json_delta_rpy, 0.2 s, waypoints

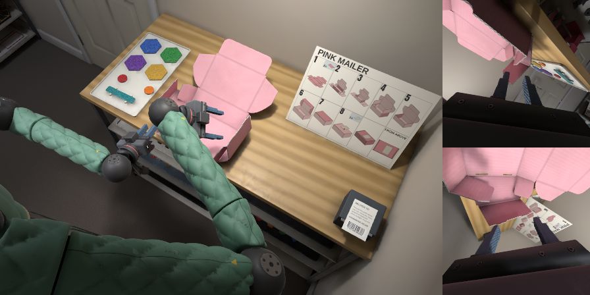R 695 -311 192, 58 -50 -64, 81 48 34, 70. L 593 -83 117, 93 21 -30, -31 89 -34, 29. Base. Camera 216 -646 1095, 40 28 -87, 54 -84 -2

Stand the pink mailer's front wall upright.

{"right": {"position": {"x": 40.2, "y": 6.8, "z": -3.5}, "rotation": {"roll": 20.7, "pitch": 15.6, "yaw": -17.6}, "grip": 0.75}, "left": {"position": {"x": -10.1, "y": -34.0, "z": -14.0}, "rotation": {"roll": -22.9, "pitch": 8.7, "yaw": 8.3}, "grip": 0.31}, "base": {"forward": 0.1, "left": 0.0, "turn_left": 0.0}}
